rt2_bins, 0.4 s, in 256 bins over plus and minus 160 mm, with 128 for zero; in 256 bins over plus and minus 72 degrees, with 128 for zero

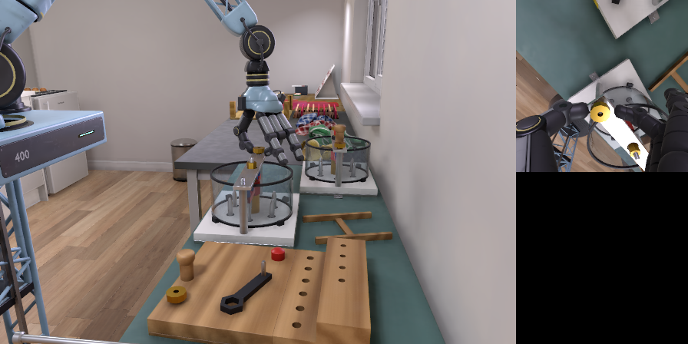R 545 340 140, 3 -5 -100, 82 -57 5, 39, tips 0 -33 157, 30 110 168, 0 29 160, -30 110 169. Camera 731 -689 406, -18 94 -29, 98 18 -1

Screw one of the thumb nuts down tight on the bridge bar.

0 128 129 129 128 127 202 188 128 129 128 128 134 123 128 127 128 128 131 126
